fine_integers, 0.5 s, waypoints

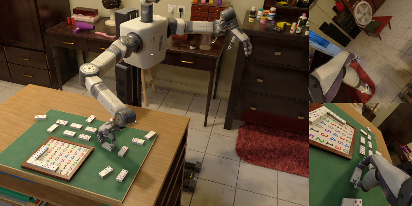R 327 -656 865, -3 0 -100, -100 -2 3, 43, tips 15 18 124, 23 76 126, 6 76 126, -10 40 66, -21 39 59. L 569 214 1110, 0 0 -100, -100 0 0, 96, tips 15 12 123, 21 -106 124, 4 -106 125, -13 -107 122, -28 -104 102. Base. Camera 1151 -1399 1814, -50 67 -55, 80 60 2
32731,-65560,86468,22353,-21860,-340,4293,1518,1767,12413,2335,7560,12560,646,7562,12554,-991,3983,6577,-2141,3852,5907,56935,21404,111011,22217,-22209,-1,9600,1503,1196,12310,2112,-10564,12424,400,-10618,12530,-1256,-10692,12153,-2815,-10436,10223,0,0,0

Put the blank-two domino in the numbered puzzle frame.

32762,-65664,86305,22398,-21850,-354,7306,1518,267,12413,2335,9060,12561,647,9084,12556,-1000,4022,6596,-2115,3856,5917,56925,21409,111005,22216,-22212,8,9600,1501,1195,12310,2112,-10563,12425,400,-10616,12531,-1258,-10692,12153,-2816,-10435,10223,-2,4,-1
